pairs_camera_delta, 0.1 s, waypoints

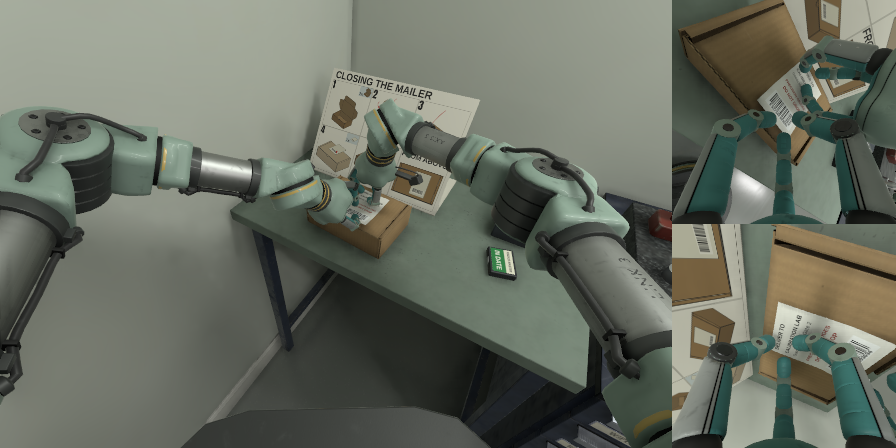R 83 -80 784, -5 41 91, -80 53 -28, 24, tips 0 -20 146, 17 10 146, -17 10 147. L 32 -31 712, 43 13 89, 44 -89 -8, 22, tips 0 19 146, 16 -9 146, -16 -9 146. Base. Camera 572, 0 -72 -69

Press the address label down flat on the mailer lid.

R: position x=-18 y=+3 z=+8 rotation rx=-0.7 ry=+0.0 rz=+0.2 grip=+19 thumb thumb_x=+0 thumb_y=+0 thumb_z=+0 index index_x=+26 index_y=+14 index_z=+6 middle middle_x=+0 middle_y=+0 middle_z=+0 | L: position x=-41 y=-3 z=-19 rotation rx=+0.8 ry=+0.4 rz=-0.4 grip=+17 thumb thumb_x=+0 thumb_y=+8 thumb_z=+0 index index_x=+8 index_y=-5 index_z=+0 middle middle_x=-8 middle_y=-5 middle_z=+0 | base forward=+0 left=+0 turn_left=+0.0
